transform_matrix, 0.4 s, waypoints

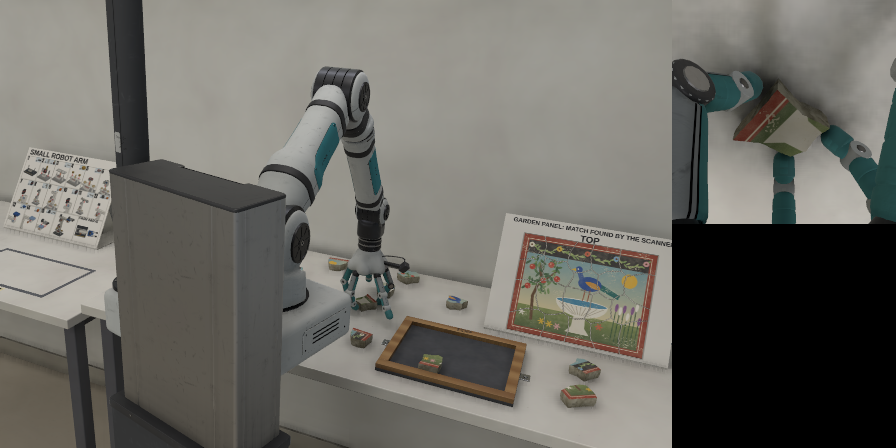R 596 135 21, 0 0 -100, -73 68 0, 59, tips 0 -37 147, 110 -35 132, 22 30 147, -22 30 147, -110 -35 132. Base. Camera -648 -639 746, 77 55 -33, 59 -80 5
matrix: -0.681 -0.732 -0.004 0.596 -0.732 0.681 -0.002 0.135 0.004 0.002 -1.000 0.021; gripper: 0.059; thumb: 0.000 -0.037 0.147; index: 0.110 -0.035 0.132; middle: 0.022 0.030 0.147; ring: -0.022 0.030 0.147; little: -0.110 -0.035 0.132
base: 0.000 0.000 0.000

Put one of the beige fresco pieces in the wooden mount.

matrix: -0.681 -0.732 -0.002 0.596 -0.732 0.681 -0.001 0.134 0.002 0.001 -1.000 0.021; gripper: 0.047; thumb: 0.000 -0.031 0.147; index: 0.113 -0.037 0.129; middle: 0.018 0.025 0.147; ring: -0.019 0.025 0.147; little: -0.113 -0.037 0.129
base: 0.000 0.000 0.001
